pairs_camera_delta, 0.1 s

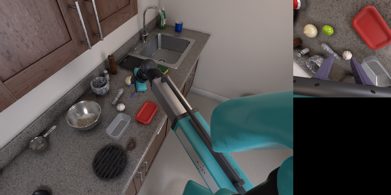R -90 -33 998, -37 42 83, 16 91 -39, 56. Camera 875, -2 -67 -74

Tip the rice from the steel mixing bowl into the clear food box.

position x=-53 y=+7 z=-2 rotation rx=-4.8 ry=+1.1 rz=+7.2
